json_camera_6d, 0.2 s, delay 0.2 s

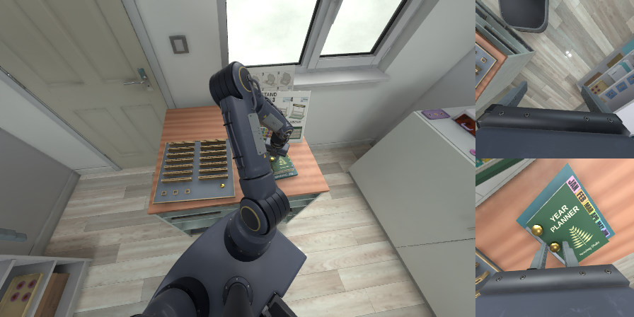R 181 0 828, 0 56 83, 91 33 -23, 30. L -608 240 387, 0 56 83, -69 60 -40, 110. Base. Head -46 56. Camera 756, 0 -56 -83
{"right": {"position": [0.181, 0.000, 0.828], "rotation": [0.404, -0.759, 0.510, 0.915, 0.334, -0.228], "gripper": 0.030}, "left": {"position": [-0.608, 0.240, 0.387], "rotation": [0.719, 0.575, -0.390, -0.695, 0.596, -0.404], "gripper": 0.110}, "base": [0.000, 0.000, 0.000], "head": [-0.803, 0.975]}

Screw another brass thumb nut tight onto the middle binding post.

{"right": {"position": [0.181, 0.001, 0.828], "rotation": [-0.387, -0.765, 0.515, 0.922, -0.322, 0.215], "gripper": 0.030}, "left": {"position": [-0.607, 0.240, 0.387], "rotation": [0.719, 0.576, -0.389, -0.695, 0.596, -0.403], "gripper": 0.110}, "base": [0.000, 0.000, 0.000], "head": [-0.802, 0.975]}
